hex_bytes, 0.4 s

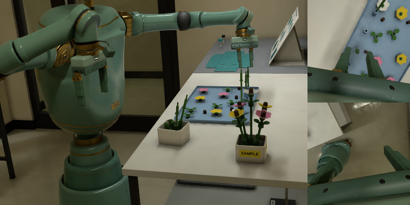R -202 374 1185, 0 100 0, -42 0 -91, 110. L 363 498 1841, -1 94 -35, -100 1 4, 36. Base. Camera 1457, -3 33 94, 100 8 0

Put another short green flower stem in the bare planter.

80080080080080080000077F80B9697E47FE7F6ACC800800800
